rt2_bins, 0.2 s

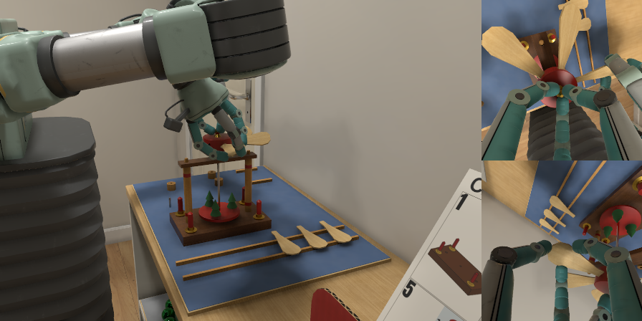R 454 -133 219, 51 -11 -85, -3 99 -15, 33, tips 0 -24 146, 21 12 146, -23 13 146. L 457 -32 236, 8 -28 -96, 25 -92 30, 7, tips 0 9 145, 11 -5 146, -12 -5 146. Base. Camera 179 -814 447, 37 87 -32, 92 -39 0

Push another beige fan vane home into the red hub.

0 128 132 127 128 128 128 221 128 128 128 128 128 128 128 128 128 128 128 128 128 128 128 255 128 128 128 128 128 128 128 128 128 128 128 128
